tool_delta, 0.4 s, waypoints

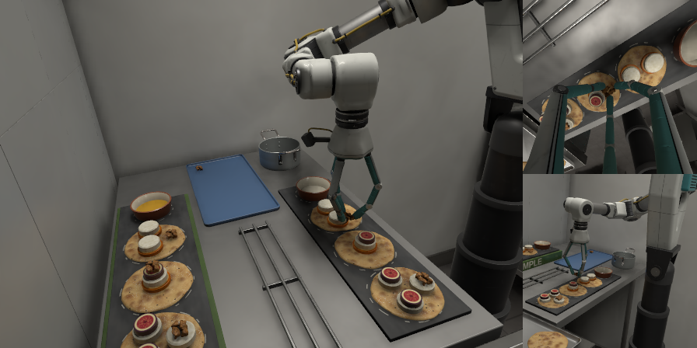R 154 423 621, 0 100 1, 68 -1 73, 21, tips 0 -17 199, 14 8 199, -16 9 199. Base. Camera 499, -3 45 89, 100 7 0

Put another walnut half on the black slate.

R448491514501499500485t500504499i496498498m505497499
